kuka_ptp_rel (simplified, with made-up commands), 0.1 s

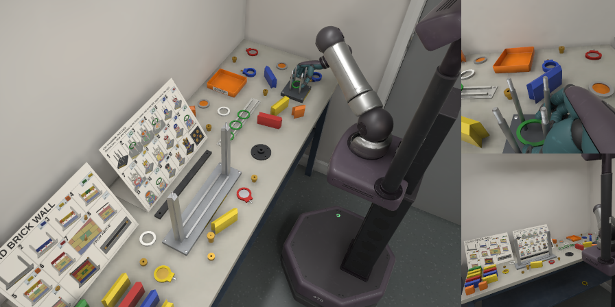R joints 36 68 -40 79 -85 -88 98, 466 -337 55, 14 66 -73, 98 -19 2, 24, tips 15 20 125, 15 73 125, 6 44 73, -10 40 65, -21 39 58. Torso joints 688. Base. Camera 1 1083 1258, 32 -56 -76, -86 -50 0

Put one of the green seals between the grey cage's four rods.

PTP_REL {A1 0.12, A2 0.43, A3 0.16, A4 -0.20, A5 0.17, A6 0.13, A7 -0.22}
GRIP(20.7)
